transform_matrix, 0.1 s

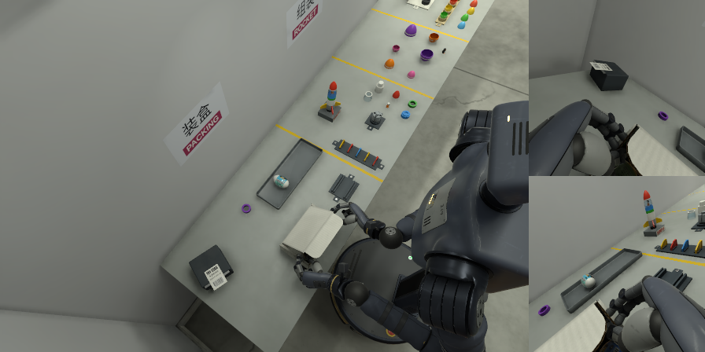R 356 -21 890, 79 31 -53, 37 -93 0, 4, tips 17 37 123, 25 58 126, 6 54 125, -10 43 56, -22 42 51. L 400 168 891, 58 -62 -53, -73 -68 0, 4, tips 14 -36 124, 25 -58 126, 6 -54 124, -10 -43 56, -22 -42 51. Camera 328 412 2030, 26 -38 -89, -90 -42 -9
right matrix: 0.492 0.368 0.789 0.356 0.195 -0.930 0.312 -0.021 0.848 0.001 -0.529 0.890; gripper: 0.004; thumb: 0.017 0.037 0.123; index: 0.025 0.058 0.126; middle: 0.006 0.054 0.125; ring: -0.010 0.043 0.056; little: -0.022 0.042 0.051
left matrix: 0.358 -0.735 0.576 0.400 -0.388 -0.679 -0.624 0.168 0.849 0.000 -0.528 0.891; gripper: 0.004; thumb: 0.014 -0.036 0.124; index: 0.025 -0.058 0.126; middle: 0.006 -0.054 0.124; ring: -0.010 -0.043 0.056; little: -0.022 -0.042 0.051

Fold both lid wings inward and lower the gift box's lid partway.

right matrix: 0.495 0.375 0.784 0.356 0.198 -0.927 0.318 -0.020 0.846 -0.002 -0.533 0.889; gripper: 0.000; thumb: 0.019 0.044 0.121; index: 0.023 0.049 0.123; middle: 0.005 0.052 0.124; little: -0.021 0.042 0.051
left matrix: 0.359 -0.739 0.570 0.399 -0.391 -0.673 -0.627 0.166 0.847 0.003 -0.531 0.890; gripper: 0.000; thumb: 0.016 -0.043 0.123; index: 0.023 -0.049 0.123; middle: 0.006 -0.053 0.123; ring: -0.010 -0.042 0.056; little: -0.021 -0.042 0.051
